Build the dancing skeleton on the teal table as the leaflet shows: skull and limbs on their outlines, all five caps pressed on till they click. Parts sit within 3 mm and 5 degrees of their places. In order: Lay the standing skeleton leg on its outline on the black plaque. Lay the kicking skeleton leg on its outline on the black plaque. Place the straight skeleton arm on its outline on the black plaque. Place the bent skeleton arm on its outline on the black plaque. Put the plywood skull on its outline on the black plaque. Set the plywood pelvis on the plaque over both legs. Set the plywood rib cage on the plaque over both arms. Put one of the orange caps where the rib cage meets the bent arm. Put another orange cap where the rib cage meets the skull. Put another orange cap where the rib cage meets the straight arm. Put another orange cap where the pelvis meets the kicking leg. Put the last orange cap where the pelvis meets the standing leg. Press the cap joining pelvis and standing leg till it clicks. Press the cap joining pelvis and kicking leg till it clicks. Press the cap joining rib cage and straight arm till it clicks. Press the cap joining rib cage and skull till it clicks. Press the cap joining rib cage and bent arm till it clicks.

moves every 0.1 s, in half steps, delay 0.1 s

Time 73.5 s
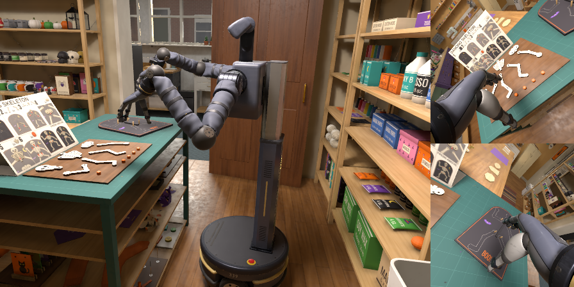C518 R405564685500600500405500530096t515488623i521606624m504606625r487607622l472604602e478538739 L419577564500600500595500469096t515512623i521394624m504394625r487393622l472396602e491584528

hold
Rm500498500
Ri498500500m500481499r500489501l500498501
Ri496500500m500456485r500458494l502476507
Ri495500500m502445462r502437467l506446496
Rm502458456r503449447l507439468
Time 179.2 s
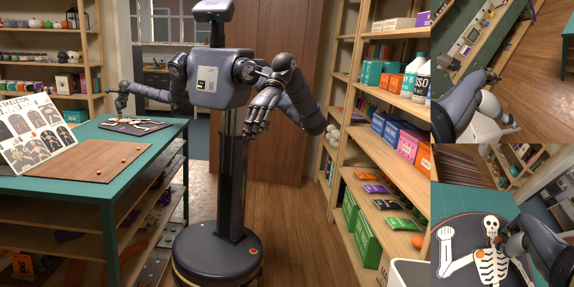C518 R349612733500600500446500584003t515533625i516558626m506545563r490543556l478542551e442581711 L533561476500600500564500577096t515512623i521394624m504394625r487393622l472396602e594568529

R501502498i501493498r500499502l500499502
R503506499
R504508502
R504510502
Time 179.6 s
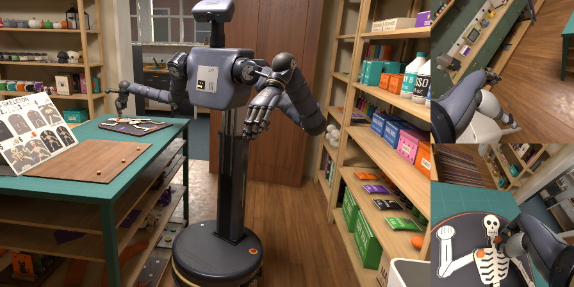C518 R350612733500600500446500584003t516534624i516559626m506544566r490542559l478540553e443581711 L533561476500600500564500577096t515512623i521394624m504394625r487393622l472396602e594568529

R502512501
R500514500
R500512500
R500508500
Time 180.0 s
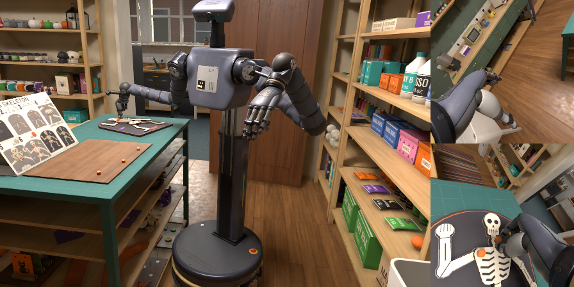C518 R350615733500600500446500584003t516534624i516559626m506544566r490542559l478540554e444582710 L533561476500600500564500577096t515512623i521394624m504394625r487393622l472396602e594568529

hold
hold
Rt500505499i501495499
Rt500502500i500498500
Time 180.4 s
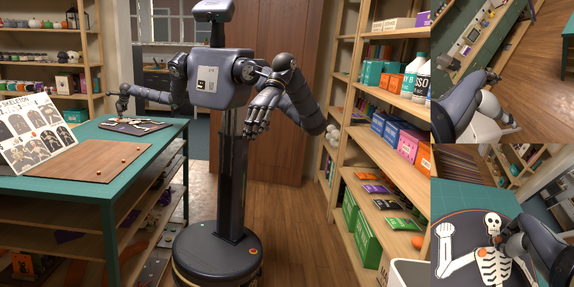C518 R350616733500600500446500584003t516534624i516559626m506544566r490542559l478540554e444582710 L533561476500600500564500577096t515512623i521394624m504394625r487393622l472396602e594568529

Rt500499500i500501500
R500498500t500498500i500502500
R501490498t500496499i500503499
R501478494500498500500t500495500i499504500
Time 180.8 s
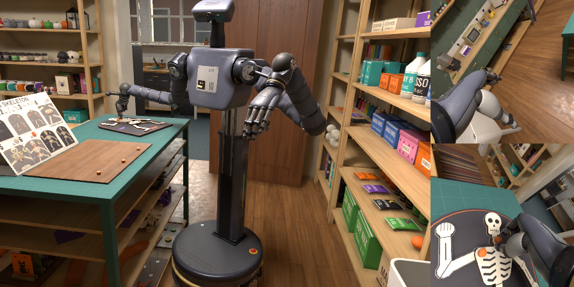C518 R350615733500600500446500584005t515532625i516561626m506544566r490542559l478540554e444582710 L533561476500600500564500577096t515512623i521394624m504394625r487393622l472396602e594568529

R504468475500492500500t500495500i499506499m500499503r500500502l500499502
R509466451500486500500t500497500m500498504l501499504
R515476422500478500500i500502499m500498504e519500503
R518490399500470500500m500499503r500500502l501500504e524504501
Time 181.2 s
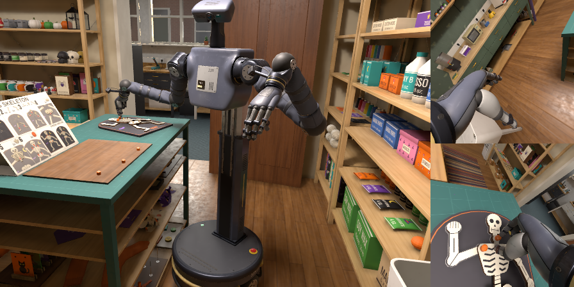C518 R352609725500600500440499580012t515527624i515567625m506542570r490542561l478539556e446581711 L533561476500600500564500577096t515512623i521394624m504394625r487393622l472396602e594568529

R520500385498466499500m500500502r500500502l500500502e522508496
R522502377498464499500m500501502r500500502l500500502e517510493
R521500374500462500500r500500502e508508493
R520500376498462499500e501506494
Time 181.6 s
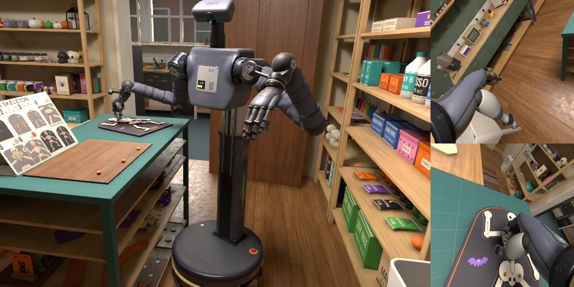C518 R356609700499600501421499562012t515527624i515567625m506542572r490542563l478539559e450583710 L533561476500600500564500577096t515512623i521394624m504394625r487393622l472396602e594568529

R520502376498462499500m500501502r500500502e492506494
R521500374498462499500r500499501e481506493
R523500375498462499500r500499501e473506491
R520500376498462499500r500499501e464506486
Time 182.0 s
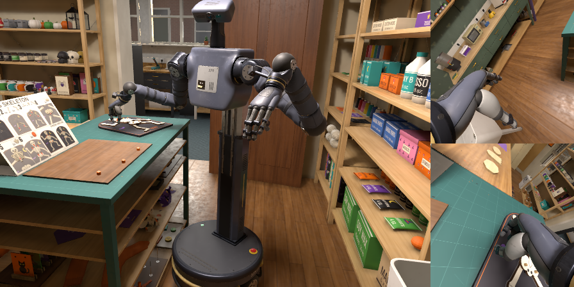C518 R360609676500600500408499540013t515527624i515567625m507543574r490541565l478539560e448584709 L533562476500600500564500577096t515512623i521394624m504394625r487393622l472396602e594568529

R520500376498462499500e455506482
R520500376500462500500e446506477
R520500376500462500500e440506472
R520500376498464499500e436508463
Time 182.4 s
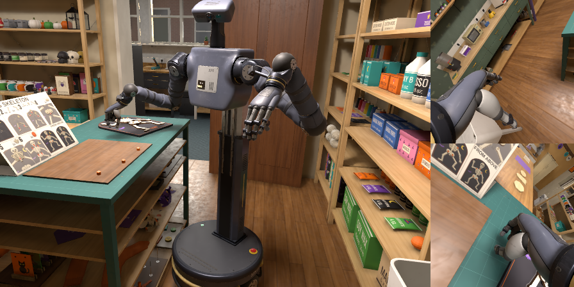C518 R366609645500600501400500509013t515527624i515567625m507543574r490540566l479539560e435586703 L533561476500600500564500577096t515512623i521394624m504394625r487393622l472396602e594568529

R521500374498464499500e433510455
R521500374498462499500
R520500376498462499500
R520500376498462499500
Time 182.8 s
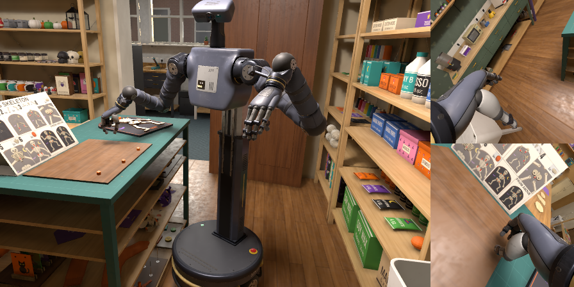C518 R371609617500600501402500481013t515527624i515567625m507543574r490540566l479539560e420588691 L533561476500600500564500577096t515512623i521394624m504394625r487393622l472396602e594568529

R520498376498462499500
R520498376498462499500
R521500374498464499500
R519500373498464499500
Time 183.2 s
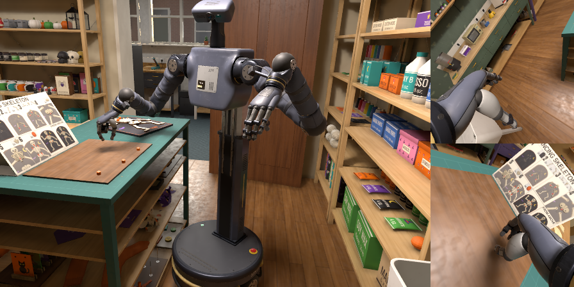C518 R376609590500600501411500454013t515527624i515567625m507543574r490540566l479539560e411592672 L533561476500600500564500577096t515512623i521394624m504394625r487393622l472396602e594568529

R519500373497462501500
R521500374497462501500
R521500374498462499500
R520500376498464499500
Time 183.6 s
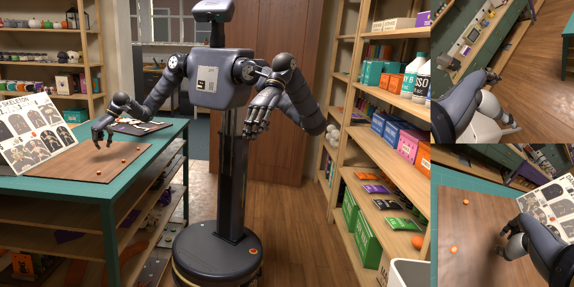C518 R380609563500600501427500431013t515527624i515567625m507543574r490540566l479539560e406592650 L533561476500600500564500577096t515512623i521394624m504394625r487393622l472396602e594568529

R518500386498466499500
R518500399498470499500
R513506417497476501500
R509516437497482501500
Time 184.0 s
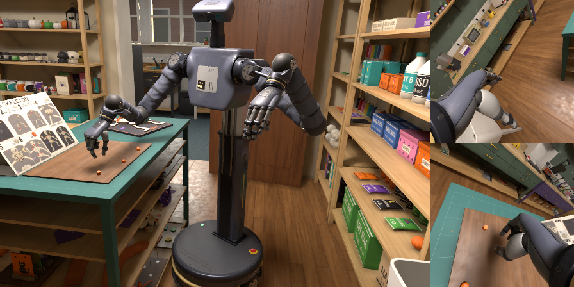C518 R384609541500600501444501417013t515527624i515567625m507543574r490540566l479539560e405590636 L533562475500600500564500577096t515512623i521394624m504394625r487393622l472396602e594568529

R505528460497488501500
R503534477498492499500
R503528490
R501516498
